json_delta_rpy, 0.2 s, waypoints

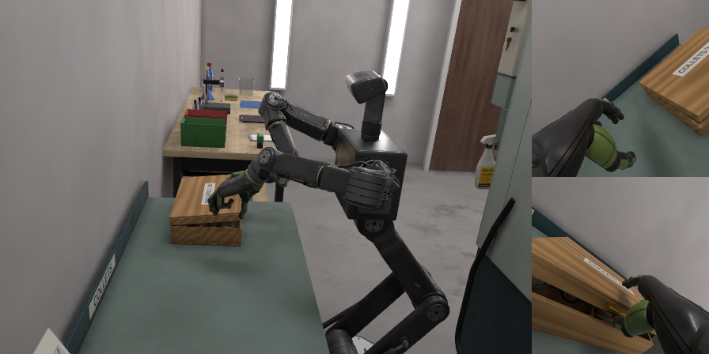R 437 -86 115, 46 -17 -87, 86 -18 48, 66, tips 16 35 124, 22 114 121, 10 117 123, -10 42 58, -21 41 53. L 487 237 190, 7 -8 -99, -98 18 -8, 60, tips 15 -9 124, 23 -84 125, 6 -84 125, -10 -40 66, -22 -40 59. Base. Camera 496 1540 792, -8 -93 -35, -100 6 7

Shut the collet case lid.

{"right": {"position": {"x": 0.1, "y": 0.6, "z": -3.9}, "grip": 0.66, "thumb": {"thumb_x": 0.9, "thumb_y": 2.3, "thumb_z": -0.4}, "index": {"index_x": -0.2, "index_y": 0.0, "index_z": -0.1}, "middle": {"middle_x": 0.3, "middle_y": 0.0, "middle_z": 0.0}, "ring": {"ring_x": -0.1, "ring_y": 0.1, "ring_z": -0.3}, "little": {"little_x": 0.4, "little_y": 0.3, "little_z": -0.5}}, "left": {"position": {"x": 0.2, "y": 0.1, "z": 0.0}, "grip": 0.62, "thumb": {"thumb_x": 0.1, "thumb_y": 0.0, "thumb_z": 0.0}, "index": {"index_x": 0.0, "index_y": -0.2, "index_z": 0.0}, "middle": {"middle_x": -0.1, "middle_y": -0.4, "middle_z": -0.1}, "ring": {"ring_x": 0.0, "ring_y": -0.1, "ring_z": 0.0}, "little": {"little_x": 0.4, "little_y": -0.1, "little_z": -0.5}}, "base": {"forward": 0.0, "left": 0.1, "turn_left": 0.0}}
